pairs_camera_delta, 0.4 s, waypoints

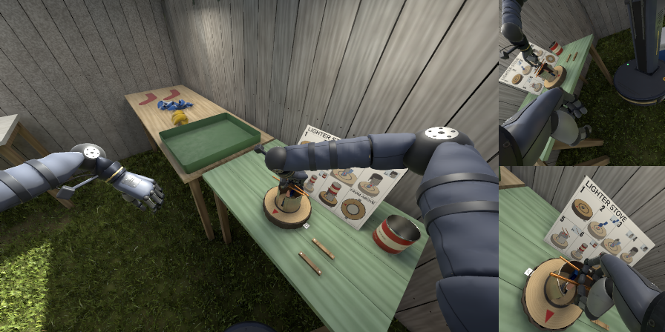R 152 80 650, 0 76 65, 78 -41 47, 0, tips 18 36 106, 23 51 107, 7 45 62, -10 43 55, -22 42 51. L -337 144 556, -3 75 66, -99 -11 8, 23, tips 15 -28 124, 21 -66 125, 4 -66 125, -12 -67 122, -27 -69 110. Base. Camera 650, 0 -76 -66

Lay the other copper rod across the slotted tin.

R: position x=+0 y=+4 z=+3 rotation rx=+0.1 ry=+0.4 rz=+0.3 thumb thumb_x=+0 thumb_y=+5 thumb_z=-2 index index_x=-1 index_y=-5 index_z=-4 middle middle_x=+0 middle_y=+0 middle_z=+1 ring ring_x=-1 ring_y=+0 ring_z=+0 little little_x=+0 little_y=+0 little_z=+0 | L: position x=+0 y=+0 z=+0 grip=+1 thumb thumb_x=+0 thumb_y=+0 thumb_z=+0 index index_x=+0 index_y=+0 index_z=+0 middle middle_x=+0 middle_y=+0 middle_z=+0 ring ring_x=+0 ring_y=+0 ring_z=+0 little little_x=+0 little_y=+0 little_z=+0 | base forward=+0 left=+0 turn_left=+0.0
